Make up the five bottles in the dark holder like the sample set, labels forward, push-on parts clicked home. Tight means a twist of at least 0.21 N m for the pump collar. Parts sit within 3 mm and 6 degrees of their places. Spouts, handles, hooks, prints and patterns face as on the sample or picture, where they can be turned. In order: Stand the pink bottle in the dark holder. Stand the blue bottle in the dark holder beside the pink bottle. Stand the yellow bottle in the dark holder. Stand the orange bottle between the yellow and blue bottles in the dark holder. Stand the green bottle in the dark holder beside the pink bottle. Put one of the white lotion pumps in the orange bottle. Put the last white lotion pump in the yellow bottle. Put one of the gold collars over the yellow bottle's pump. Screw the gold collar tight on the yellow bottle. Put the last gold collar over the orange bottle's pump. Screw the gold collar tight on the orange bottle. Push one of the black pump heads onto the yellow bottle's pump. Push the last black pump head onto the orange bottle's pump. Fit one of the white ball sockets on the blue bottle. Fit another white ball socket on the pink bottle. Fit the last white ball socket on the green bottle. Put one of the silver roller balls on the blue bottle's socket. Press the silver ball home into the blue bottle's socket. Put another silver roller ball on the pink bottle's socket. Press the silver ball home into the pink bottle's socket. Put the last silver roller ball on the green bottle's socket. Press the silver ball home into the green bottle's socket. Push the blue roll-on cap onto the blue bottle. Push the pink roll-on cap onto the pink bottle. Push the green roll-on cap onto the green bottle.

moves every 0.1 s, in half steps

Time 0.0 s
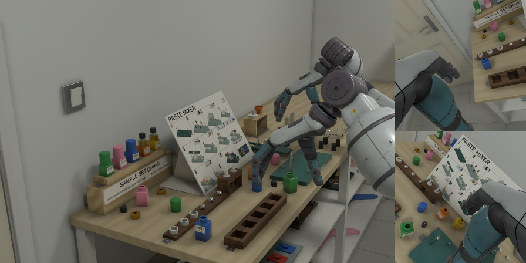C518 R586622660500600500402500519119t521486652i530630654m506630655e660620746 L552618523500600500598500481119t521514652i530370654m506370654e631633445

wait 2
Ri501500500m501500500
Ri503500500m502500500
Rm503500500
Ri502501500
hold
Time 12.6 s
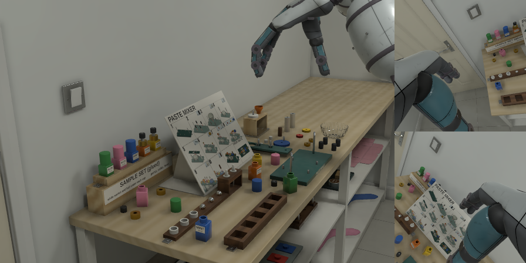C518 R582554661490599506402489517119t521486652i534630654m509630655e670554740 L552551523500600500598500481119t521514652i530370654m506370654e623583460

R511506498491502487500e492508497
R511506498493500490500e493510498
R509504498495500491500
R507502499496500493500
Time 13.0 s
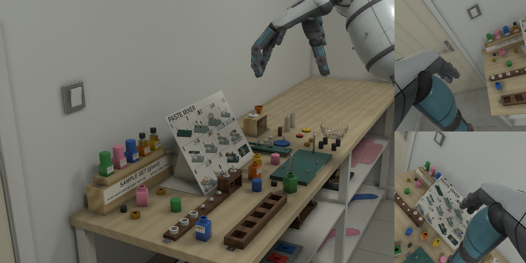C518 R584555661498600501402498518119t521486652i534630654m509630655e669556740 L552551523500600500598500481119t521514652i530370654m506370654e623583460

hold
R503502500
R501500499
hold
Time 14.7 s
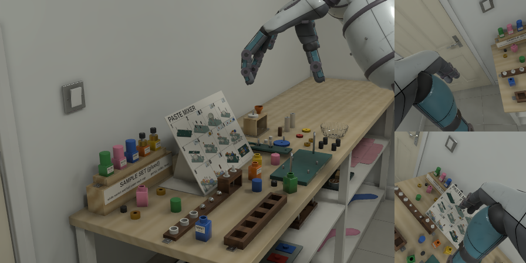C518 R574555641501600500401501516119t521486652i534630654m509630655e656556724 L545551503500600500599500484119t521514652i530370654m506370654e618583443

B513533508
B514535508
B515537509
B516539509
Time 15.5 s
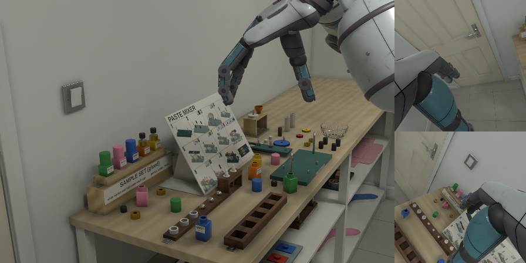C518 R553555603501600500401501511119t521486652i534630654m509630655e631556691 L531551464500600500599500489119t521514652i530370654m506370654e608583408

R500500500 B517542510
B517541510
B517541510
B516540510
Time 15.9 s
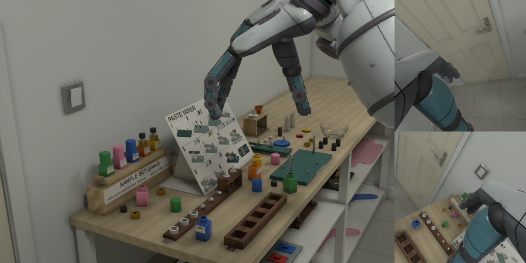C518 R542555582501600500400501508119t521486652i534630654m509630655e618556672 L525551442500600500600500492119t521514652i530370654m506370654e603583389

B516539509
B515537509
B515536508
B514534508
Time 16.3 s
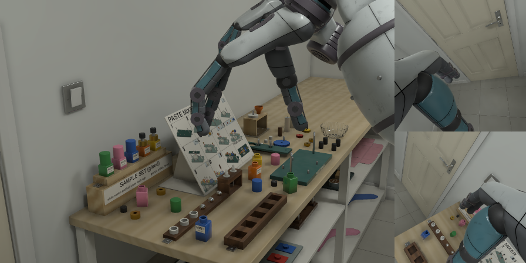C518 R534555563501600500400501505119t521486652i534630654m509630655e607556655 L520551423500600500600500494119t521514652i530370654m506370654e599583372

B513532507
B511529507
B510526507
B510523506
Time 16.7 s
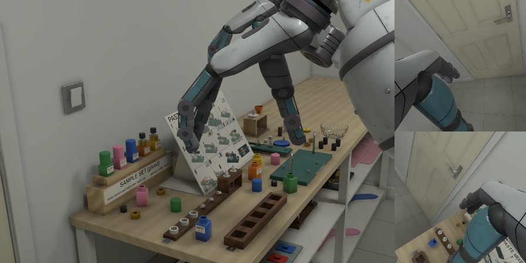C518 R528555548501600500400501503119t521486652i534630654m509630655e599556641 L516551408500600500600500496119t521514652i530370654m506370654e596583358

B509520505
B507517504
B505514503
B504510502
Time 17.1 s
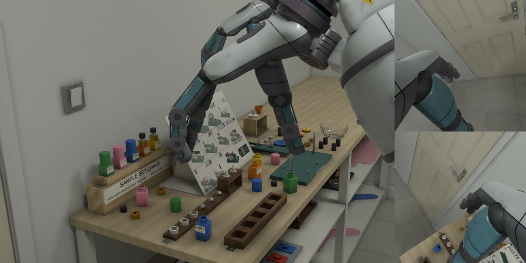C518 R524555540501600500400501502119t521486652i534630654m509630655e593556633 L514552399500600500600500497119t521514652i530370654m506370654e595583349

B503507502
hold
hold
hold
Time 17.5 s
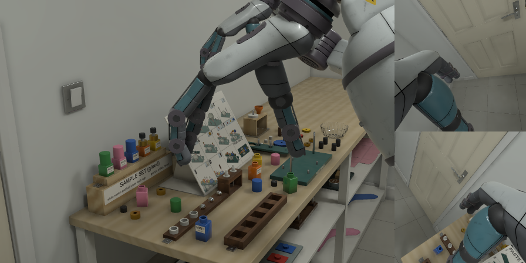C518 R523555538501600500400501502119t521486652i534630654m509630655e592556630 L514551398500600500600500497119t521514652i530370654m506370654e594583347

hold
hold
hold
hold
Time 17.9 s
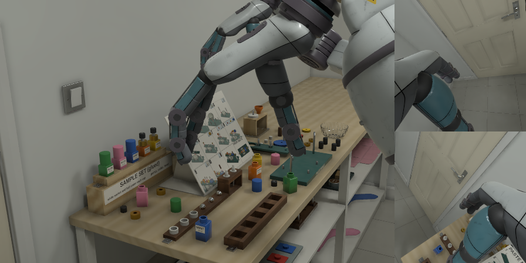C518 R523555539501600500400501502119t521486652i534630654m509630655e592556631 L514551398500600500600500497119t521514652i530370654m506370654e594583347

hold
hold
R489508512500506500500
R478520523500514500500t500501500i500495501m500498500
R461542540500522500500t500505501i500492501m500495500
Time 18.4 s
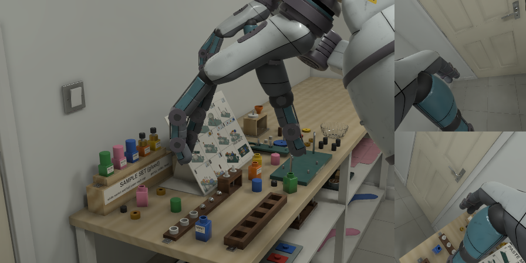C518 R521557541501600500400501506119t521487652i534628654m509630655e592557631 L514551398500600500600500497119t521514652i530370654m506370654e594583347

R451560553500530500500t500508501i500490500m500492500
R441576564500536500500t500510501i500490500m500490500
R437582565500538500500t500510500i500490500m500489500e505534514
R434586567501538501500t500510500i500490500m500489500e506528513
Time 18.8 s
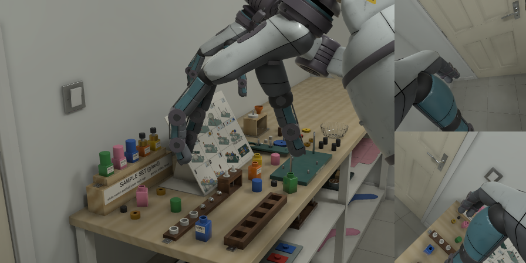C518 R510571553501600499404501529098t522498653i534614655m509618654e593563634 L514551398500600500600500497119t521514652i530370654m506370654e594583347

R434584567501538501500t500510500i500490500m500489500
R437586568501538501500t500511500i500490500m500490500
R436586566501538501500t500511500i500489500m500490500
R434588567501538501500t500511500i500489500m500489500
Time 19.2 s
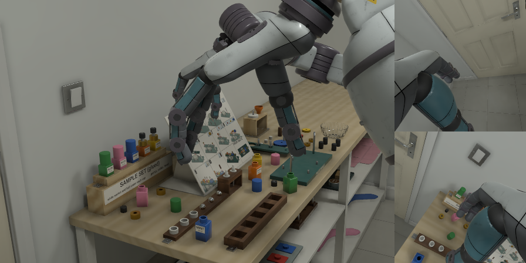C518 R497588567501600499416501554071t522511653i534601655m509605655e593570635 L514551398500600500600500497119t521514652i530370654m506370654e594583347

R434586567501540501500t500511500i500495500m500489500e485528492
R434586567501540501500t500509500i500495500m500495500e484526488
R436586566501538501500t500502500m500495500e481528485
R436584566501538501500t500502500i500498500
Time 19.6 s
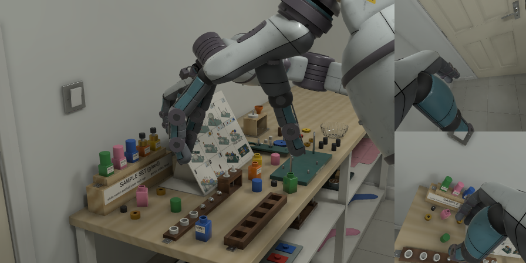C518 R484605580501600499434501575052t522522653i534593655m509595655e589576633 L514551398500600500600500497119t521514652i530370654m506370654e594582347

R437588568501538501500t500507499i500496499m500495499
R434588567501538501500t499500500i500499500m500499500
R433588569501540501500t500499500i500501500m500501500e465530464
R433588566501540501500t500498500e461528457
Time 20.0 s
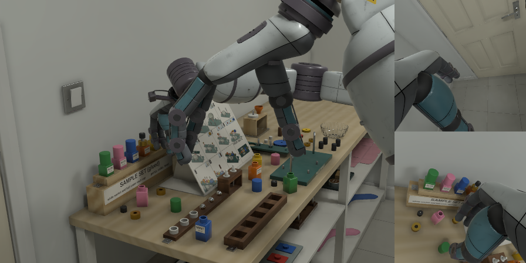C518 R473621593501600499453502588047t521524653i534591654m509592654e583583627 L514551398500600500600500497119t521514652i530370654m506370654e595582347

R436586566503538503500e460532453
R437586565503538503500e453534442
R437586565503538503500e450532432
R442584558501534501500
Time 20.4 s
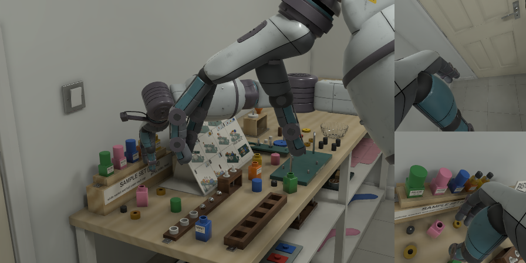C518 R458641608501600499482501598049t521524653i534593654m509593654e574589615 L514551398500600500600500498119t521514652i530370654m506370654e594583347

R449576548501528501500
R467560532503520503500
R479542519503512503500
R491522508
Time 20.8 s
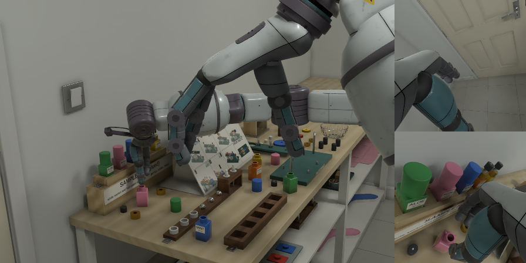C518 R451654616500600499498501600049t521524653i534593654m509593654e567595603 L514551398500600500600500497119t521514652i530370654m506370654e594583347

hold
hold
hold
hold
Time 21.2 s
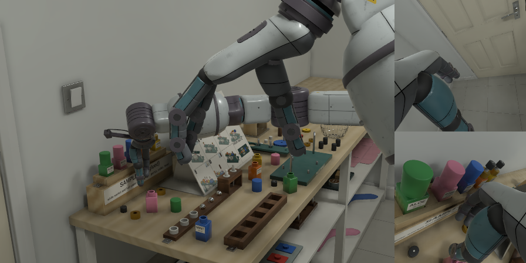C518 R451655616500600500498500600049t521524653i534593654m509593654e567595602 L514551398500600500600500497119t521514652i530370654m506370654e594583347

hold
R508492488
R520488474501498499500
R533490456501494499500
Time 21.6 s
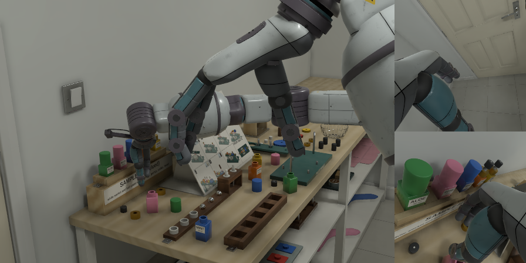C518 R452654614500600500497500600049t521524653i534593654m509593654e568595604 L514551398500600500600500497119t521514652i530370654m506370654e594583347

R541498447500492500500e522500542
R535508452
R524514467499496499500
R512514484
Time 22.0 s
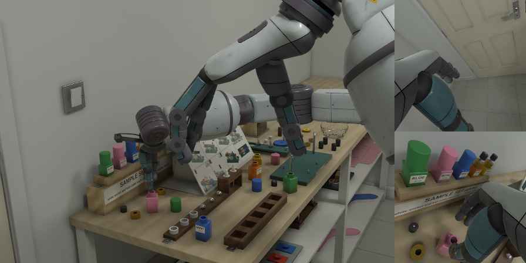C518 R459655605499600501493499600049t521523653i534593654m509593654e572596611 L514551398500600500600500497119t521514652i530370654m506370654e594583347

hold
hold
hold
R503512500500502500500
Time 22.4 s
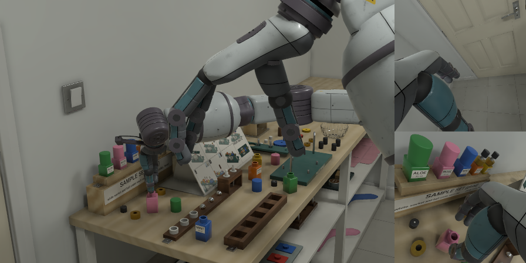C518 R459655604500600500493500600049t521523653i534593654m509593654e572596611 L514551398500600500600500497119t521514652i530370654m506370654e594583347

R503526500500504500500
R500542500
R499548501
R500542500
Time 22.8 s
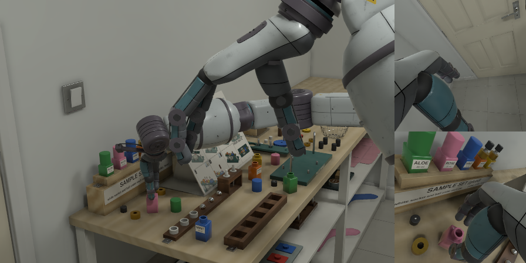C518 R460663604500600500494500600049t521523653i534593654m509593654e572600610 L514551398500600500600500497119t521514652i530370654m506370654e594583347

R500532500t500501500i500499500m500499500
R500520500t500505500i500495500m500495500
R501514501t500508500i500492500m500492500e500500500
R500508500t500510500i500490500m500490500
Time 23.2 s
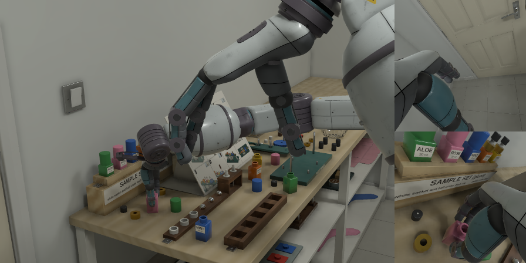C518 R460668604500600500494500600040t522528653i534588654m509588654e572602610 L514551398500600500600500497119t521514652i530370654m506370654e594583347

Rt500510500i500490500m500489500
Rt500496500i500499500m500499500
Rt501510498i499496499m500496498
Rt502524493i498490497m500490495
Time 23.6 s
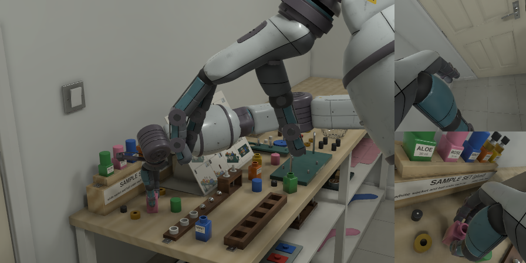C518 R460668604500600500495500600034t521529653i534583655m509583655e572602609 L514551398500600500600500497119t521514652i530370654m506370654e594583347

Rt503535489i498485496m499485494
Rt503532489i498485495
Rt503533489i498482495m499483494
hold
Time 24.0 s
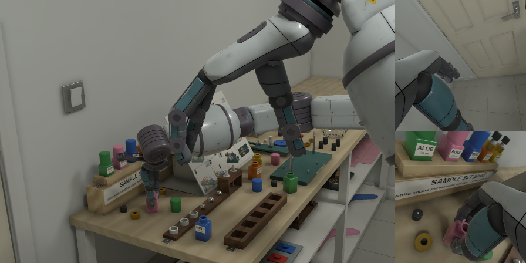C518 R460668604500600500494500600030t522533653i533583654m509583654e572602609 L514551398500600500600500497119t521514652i530370654m506370654e594583347

hold
R500482500
R504462499499496499500
R516436494500486500500
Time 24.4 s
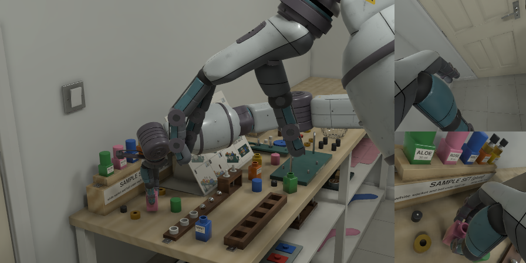C518 R460665604500600500493500600030t522532653i533582655m509582654e572601610 L514551398500600500600500497119t521514652i530370654m506370654e594583347

R530426486500472500500
R549434477500452500500e559468584
R564452469499436499500e577472597
R577474466499426499500e588480601
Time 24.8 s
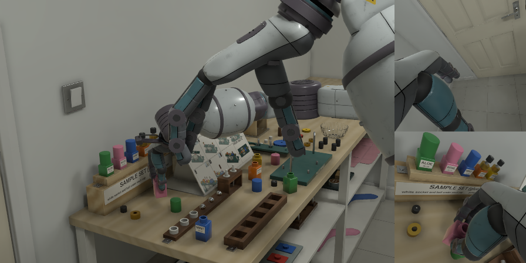C518 R469652600500600501464499593030t522532653i533582655m509582654e583595625 L514551398500600500600500497119t521514652i530370654m506370654e594583347

R578488462499424499500e590492591
R578498462497422500500e591494583
R578502462497422500500e591494574
R580506463497422500500
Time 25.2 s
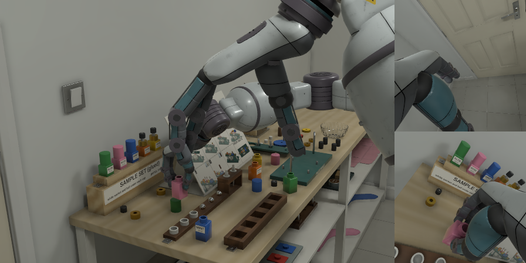C518 R483651593500600501425499566030t522532653i533582655m509582654e601593643 L514551398500600500600500497119t521514652i530370654m506370654e594583347

R578506462497422500500
R578510462497422497500
R577508463497422497500
R576506461496422498500e576492539
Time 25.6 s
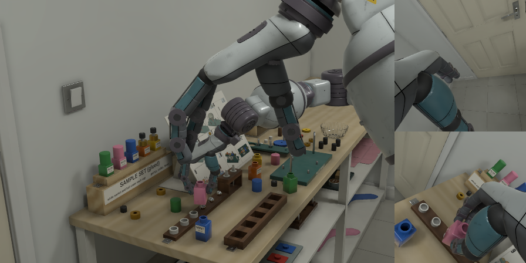C518 R500652584500600501401500511030t521532653i533582655m509582654e618593653 L514551398500600500600500497119t521514652i530370654m506370654e594583347

R577508463497424500500e566488532
R578508462497424500500
R578510462497422497500
R576510461497422497500
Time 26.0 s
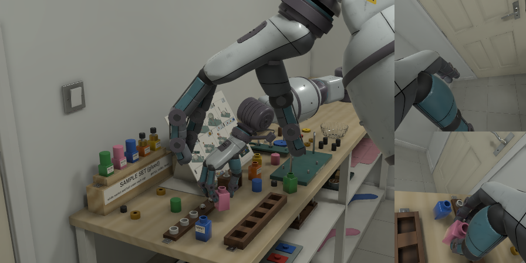C518 R517654576500600501409500458030t522532653i533582655m509582654e630592658 L514551398500600500600500497119t521514652i530370654m506370654e594583347

R574514463497424497500
R567516467499432499500
R557518470499440499500
R542520478497456497500e500502500
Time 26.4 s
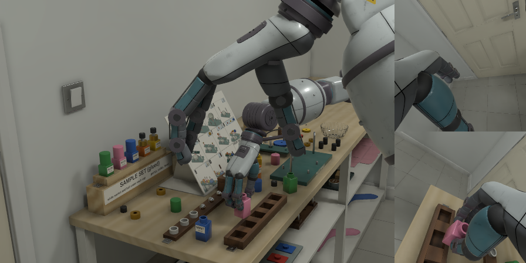C518 R529656570499600501435500424030t522532653i533582655m509582654e634593660 L514551398500600500600500497119t521514652i530370654m506370654e594583347

R526522487497472497500
R510512493
R503506497499496499500
hold
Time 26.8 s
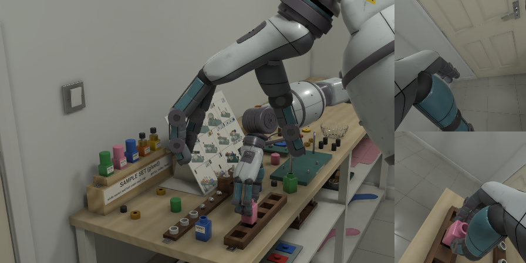C518 R534659568500600500449500414030t521532653i533582655m509582654e634593660 L514551398500600500600500497119t521514652i530370654m506370654e594583347

R500500500
hold
R499502501
R499506501
R497512500
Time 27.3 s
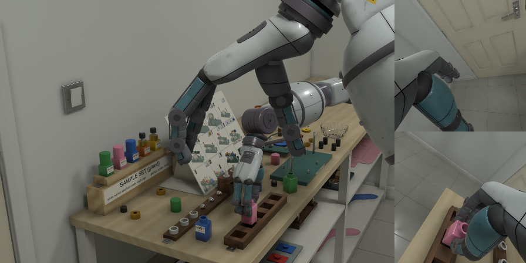C518 R534660568500600500449500414030t521532653i533582655m509582654e634593660 L514551398500600500600500497119t521514652i530370654m506370654e594583347

R500516500
R500520500
R500524500
R500526500
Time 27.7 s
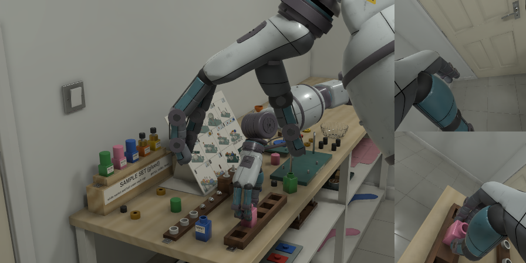C518 R534664568501600500449500414030t521532653i533582655m509582654e633594659 L514551398500600500600500497119t521514652i530370654m506370654e594583347

R500524500
R500514500
hold
hold
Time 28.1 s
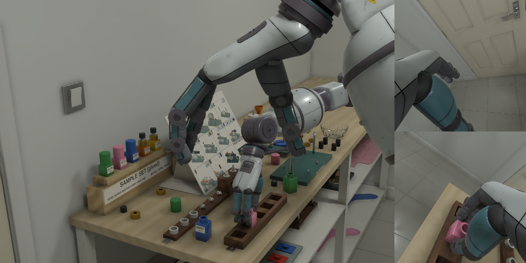C518 R533667568500600500449500414030t521532653i533582655m509582654e633595659 L514551398500600500600500497119t521514652i530370654m506370654e594583347

R501488501
R500474500
R500466500
R500468500500496500500
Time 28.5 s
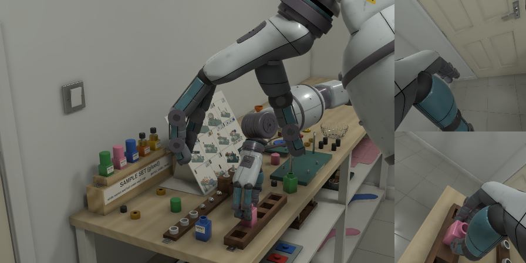C518 R534662568500600500449500414030t521532653i533582655m509582654e633595659 L514551398500600500600500497119t521514652i530370654m506370654e594583347

R500478500500484500500
R499490499500468500500e481500493
R500500500500444500500e463506485
R499500501500426500500
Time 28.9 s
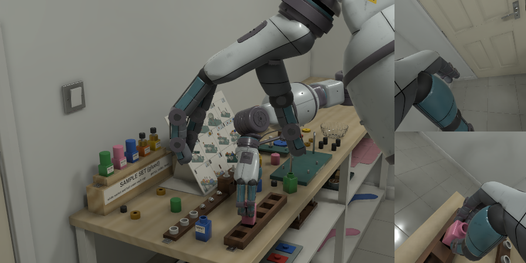C518 R534660568500600500469500405030t521532653i533582655m509582654e630595658 L514551398500600500600500497119t521514652i530370654m506370654e594583347

R499500499501410499500e423514465
R499498499501402499500
R500496497501398499500e406510450
R501498499501398499500
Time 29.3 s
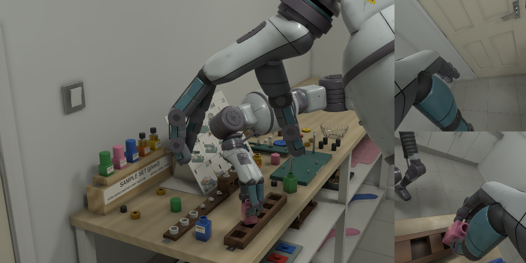C518 R534660568499600499543500410030t521532653i533582655m509582654e614598651 L514551398500600500600500497119t521514652i530370654m506370654e594583347

R501498499503404497500e416504446
R501498499503416497500
R499498499503436497500
R500498500504458499500
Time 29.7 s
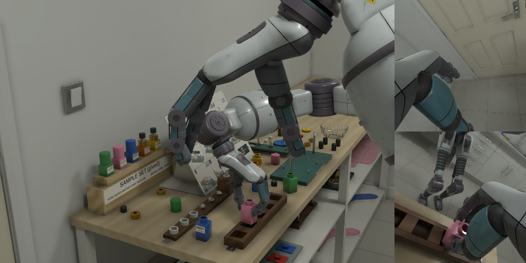C518 R534660568500600499583499444030t521532653i533582655m509582654e600599641 L514551398500600500600500497119t521514652i530370654m506370654e594582347

R500500500504478499500
hold
R500500500
hold
hold
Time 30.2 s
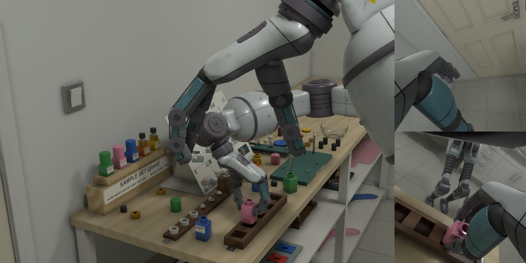C518 R534659568501600500586500449030t521532653i533582655m509582654e598599639 L514551398500600500600500497119t521514652i530370654m506370654e594582347

R500502500
R499504501
R499510501e501498501
R499516499
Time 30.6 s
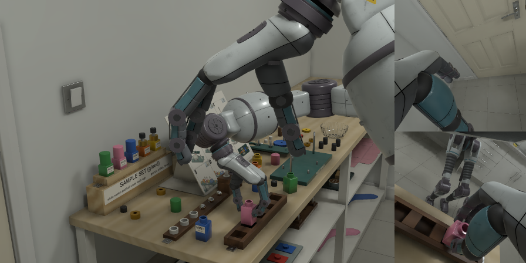C518 R534661568501600501586500449030t521532653i533582655m509582654e598599639 L514551398500600500600500497119t521514652i530370654m506370654e594583347

R499520499
R500524500
R501524501
R501522501499500501500
